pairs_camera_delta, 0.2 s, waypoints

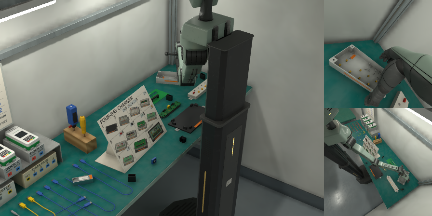R 117 -251 2935, 0 86 52, 11 -51 85, 115, tips 19 -22 142, 27 134 144, 5 135 144, -16 135 140. Base. Camera 1428, 0 -85 -53

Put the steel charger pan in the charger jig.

position x=-24 y=+3 z=+21 rotation rx=+1.0 ry=+2.1 rz=+1.3 thumb thumb_x=+0 thumb_y=+0 thumb_z=+0 index index_x=+0 index_y=+0 index_z=+0 middle middle_x=+0 middle_y=+0 middle_z=+0 | base forward=+0 left=+0 turn_left=+0.0
